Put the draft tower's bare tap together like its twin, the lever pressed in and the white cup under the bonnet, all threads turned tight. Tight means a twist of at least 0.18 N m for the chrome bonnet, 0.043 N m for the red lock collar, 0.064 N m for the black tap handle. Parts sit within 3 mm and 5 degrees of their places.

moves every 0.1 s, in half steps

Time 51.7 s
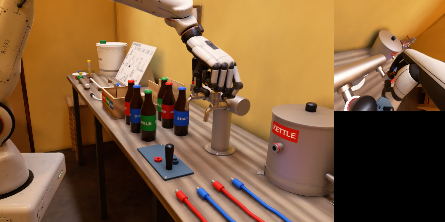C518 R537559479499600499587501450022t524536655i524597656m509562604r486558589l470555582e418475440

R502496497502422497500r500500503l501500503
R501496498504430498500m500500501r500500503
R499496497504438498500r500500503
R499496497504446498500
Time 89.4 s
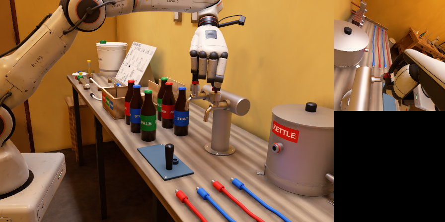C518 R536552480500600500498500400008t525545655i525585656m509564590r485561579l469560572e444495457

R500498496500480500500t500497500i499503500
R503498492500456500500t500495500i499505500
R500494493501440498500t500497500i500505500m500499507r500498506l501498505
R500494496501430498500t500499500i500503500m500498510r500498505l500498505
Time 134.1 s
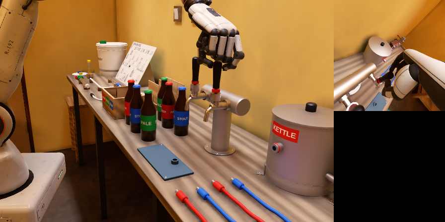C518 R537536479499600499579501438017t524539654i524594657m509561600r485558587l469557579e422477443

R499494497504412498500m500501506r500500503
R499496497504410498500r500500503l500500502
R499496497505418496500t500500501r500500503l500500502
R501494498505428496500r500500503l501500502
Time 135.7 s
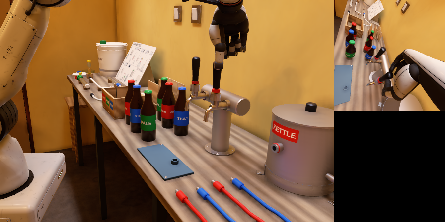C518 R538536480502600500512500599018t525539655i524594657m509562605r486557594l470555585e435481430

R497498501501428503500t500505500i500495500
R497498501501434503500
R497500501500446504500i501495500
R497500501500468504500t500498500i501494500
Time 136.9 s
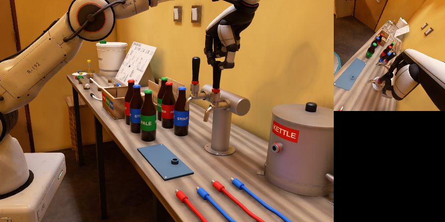C518 R538536481500600500464500593010t525543654i525587656m509562596r486557586l470557577e456499434

R496496500m500500496r500501496l500501497
Rm500500496r500501496l500501497
R497496498m500501496l500501497
R497496498r499502498
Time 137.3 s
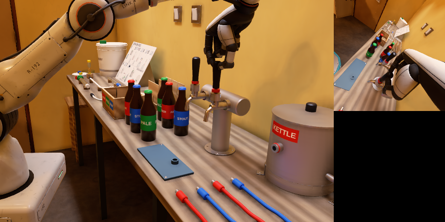C518 R538536481500600500464500593010t525544654i525587656m509563590r486558581l469559573e456498434

hold
R497496498500512500500
R498496496500534500500m500501499r500502498
R498496496501552498500
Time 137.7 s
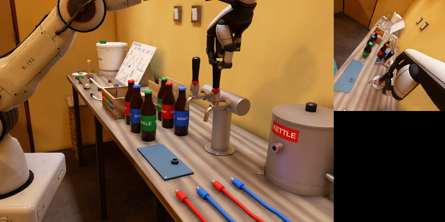C518 R538536481500600500480500598010t524544654i525587656m509564589r486561580l469559572e452494433

R498498496501564498500
R499498494501574498500
R499498494502578497500
R497498493500578496500
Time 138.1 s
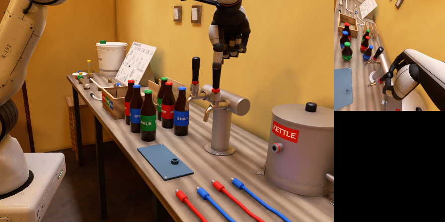C518 R538536480499600500535500594011t524544654i525587656m509564589r486561579l469559572e433480430

R496498495500574496500
R496498495500570496500
R496498495500564496500
R498498496499560497500
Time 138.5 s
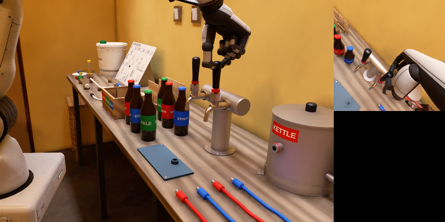C518 R538536479499600501577500564011t524544654i525587656m509564589r486561579l469559572e417473429

R497498498499560497500
R497500498498558496500
R495498497497556498500
R497498498498558499500
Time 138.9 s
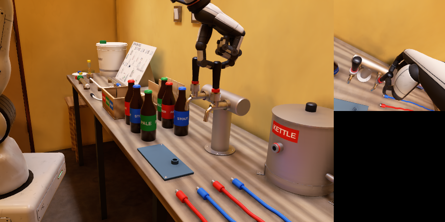C518 R538536479500600501595500531011t524544654i525587656m509564589r486561579l469559572e410471430

R497500498498560499500t502510496
R497500498498564499500
R497500498498570499500
R497500498497580501500
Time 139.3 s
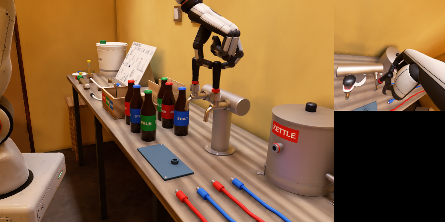C518 R537536479500600502597500474010t525544654i525587656m509564589r486561579l469559572e410471433

R497498498496586502500
R496498500497586501500
R497500501497582501500
R497500501496580502500
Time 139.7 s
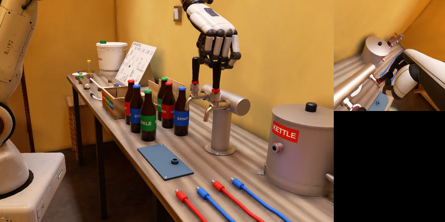C518 R536536479501600502562501421011t525544654i525587656m509564589r486561579l469559572e422477443

R498498499496572502500
R497498498498566503500
R497498498498558503500
R498498499499550502500t502509497i501492497
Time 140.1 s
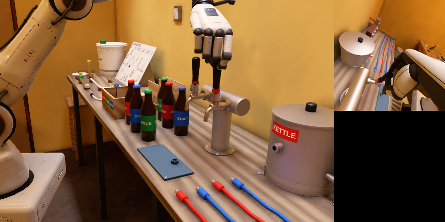C518 R536536479501600500519500402011t525544654i525587656m509564589r486561579l469559572e437488454

R498498499499532502500t501504499i501497499
Rt500499500i500500499
Ri500501500
R498498496t500498499i500501499
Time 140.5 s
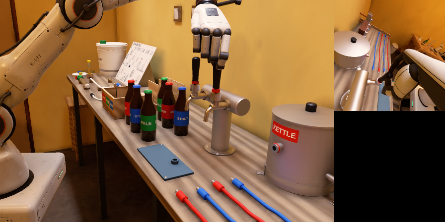C518 R536536479500600500509500400013t525542655i525589657m509564589r486561579l469559572e442493457

R498496496500484500500t500498500i500502500
R499496494500464500500t500496500i500504500
R498496496500452500500
R499498497501442498500
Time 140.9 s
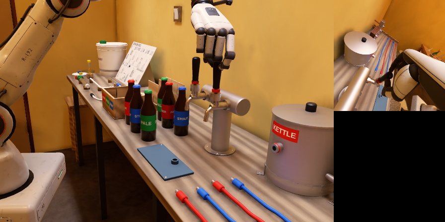C518 R536536479499600499537500407019t525538654i525592657m509564589r486561579l469559572e435487453

R499498497501434498500t499501500i499502500m500498507r500498506l500500504
R499496497502426497500m500499508r500498505l500498505
R499496497504422498500m500500508r500497509l501497508
R499496497504416498500m500500509r500500506l501499505
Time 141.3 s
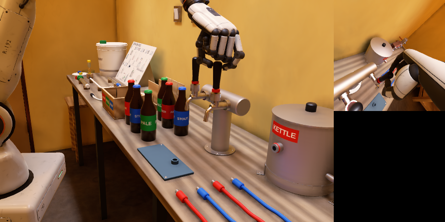C518 R537536479499600500576501436018t524539654i524594657m509563597r486558586l469557578e421476442

R499496497502412497500m500499508r500501505l500501504
R499496497502412497500r500500503l500500502
R499496497504420498500l500500502
R502496497504430498500m500500501r500499502
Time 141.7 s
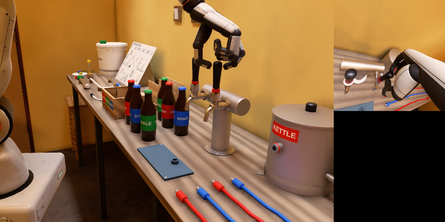C518 R537536479499600499600501495017t524539654i524594657m509562605r486558591l469557582e410472433

R501494498505438496500r500499502l501499502
R501494498504444498500l501499501
R499496497504444498500l501499501
R501500498503444499500
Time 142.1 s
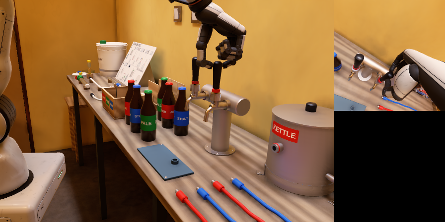C518 R538536479500600499590500544017t524539654i524594657m509562605r486557593l470556584e410471430

R501498498503442499500
R500498500503440499500
R500498500503438499500
R500498500502436501500
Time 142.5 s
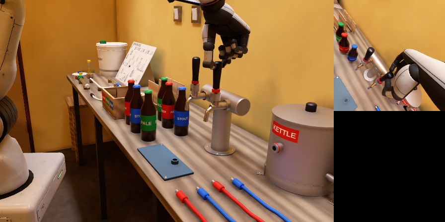C518 R538535480501600499560500580017t524539654i524594657m509562605r486557593l470555584e418473429

R500498500503430502500
R500500500502424504500
R500500500501420503500
R497500501501422503500i500499500
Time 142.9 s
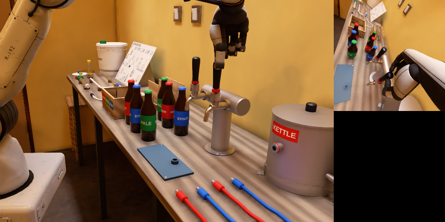C518 R538535480502600500506500600017t524539654i524594657m509562605r486557593l470555584e436481431

R497498501501428503500t500505500i500495500
R497500501501438503500
R496500502500452504500i501495500
R496500500500476504500t500497500i501495500
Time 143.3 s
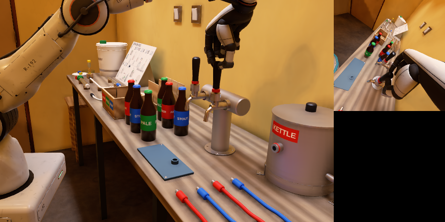C518 R538535481502600501466500594011t524543655i525589657m509562605r486557593l470555584e453495434

Rt500498500i500498499
Rt500504498i500496497m500500497r500500498l500500498
R498500499499500502500t501509497i501492496m500499495r500500496l501500496
Rt501509497i502491496r500500496l501501496
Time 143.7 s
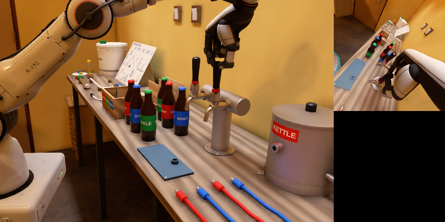C518 R538536481501600500465500594010t525543654i525587656m509561601r486557590l470556581e455498434

Rt501510497i502490496m500500495r500500496l501501496
R497498498m500500495r500500496l501501496
R497498498500502500500m500500496r500501496
R498498496500522500500m500500496r499501496l500501497
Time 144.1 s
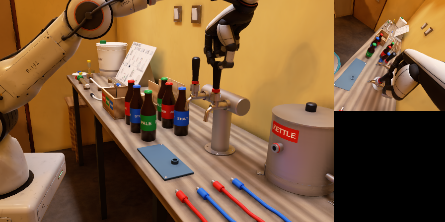C518 R538536481500600500467500594009t524543654i526586656m509561596r486558585l470557577e455497434

R499500497500544500500m500500496r499501496l500501497
R498500496501558498500
R499500494501570498500m500501497r500501497l500501497
R499500494502576497500
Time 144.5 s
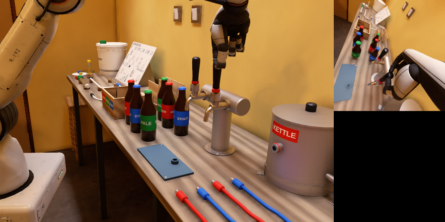C518 R538536480499600499514501599009t524544654i526586656m509562591r486558581l469559573e440484431

R499502494502576497500m500502498r500502498l500501498
R497502493500576496500
R497502493500574496500
R496502495500568496500i501491497m500501499r499502499
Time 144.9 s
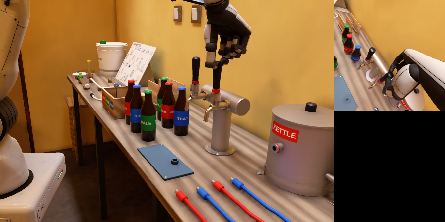C518 R538536480499600501564500576010t524544654i526586656m509563590r486560580l469559572e422475430

R498502496499562497500
R498502496499560497500
R496502495499558497500
R495502497497556498500
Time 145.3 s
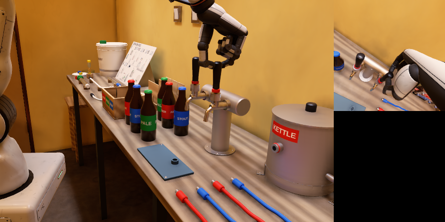C518 R538536479500600502591500540011t524544654i525587656m509564589r485561579l469559572e411471430

R495502497497556498500
R497502498498558499500
R497502498498562499500
R497502498497566501500
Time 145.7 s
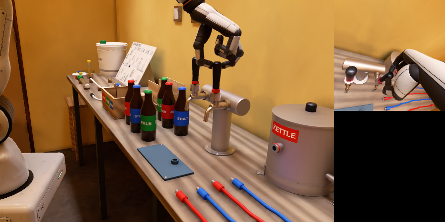C518 R537536479500600502600500496011t524544654i525587656m509564589r485561579l469559572e409471431

R495502497497576501500
R495504497497586501500
R496504500497590501500
R496502500496586502500
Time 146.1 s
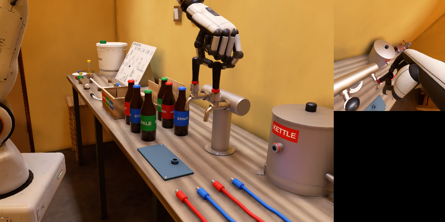C518 R537536479501600502577500437011t524544654i525586656m509564589r485561579l469559572e417474439

R496502500498582503500
R496504500498574503500
R496502500498570503500
R497502501498564503500
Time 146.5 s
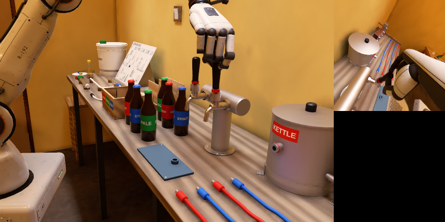C518 R536536479501600501532500405011t524544654i525587656m509564589r485561579l469559572e432484450

R497502501498556503500
R497502501499540502500t501505498i501495498
R497502498501518503500t501500500i500499500
Rt500499500i500501500
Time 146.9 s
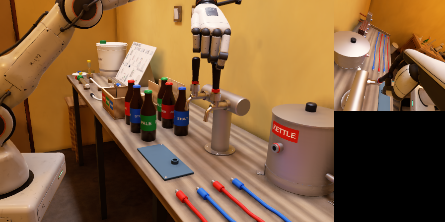C518 R536536479501600500509500400012t524543654i525587656m509564589r485561579l469559572e442493457

R497500498t500499500i500502500
R498500496499488502500t500498500i500502500
R499498494500468500500t500497500i500503500
R498496496501454498500t499496500i499504500
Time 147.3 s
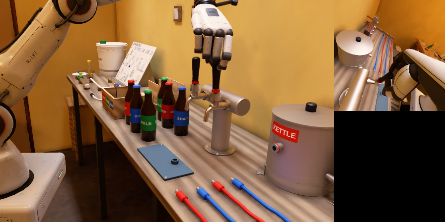C518 R536536479499600500524500403017t524539654i525590656m509564589r485561579l469559572e439490455

R499496497501444498500t499496500i499503500
R499496497501436498500t500499500i500502500m500499503r500499502l500499502
R499496497501430498500t500502500i500501500m500498509r501496505l500498505
R499494497502424497500i500501500m500497511r501495507l500497508
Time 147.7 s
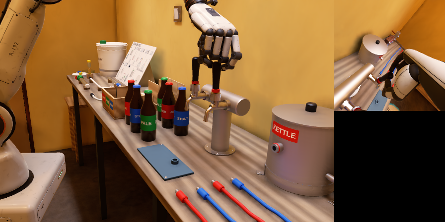C518 R536536479498600499568501427018t524538654i524593656m509562596r486558583l468557576e426479446

R499496497502418497500m500499510r501498508l500499505
R499496497502412497500m500500507r500500506l501500504
R499496497504410498500r499500503
R500494496504418498500r499500503l501500502
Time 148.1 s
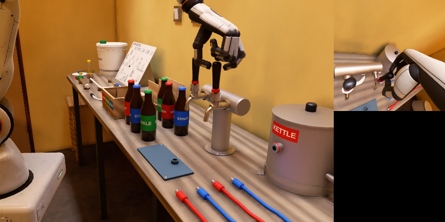C518 R537536479498600499599502484017t524539654i524594657m509561604r486557590l469557581e413472435

R502494497505428496500m500500501r500500503l500500502
R501494498505436496500l500500502
R501494498504442498500r500500502
R501496498504444498500l501499501
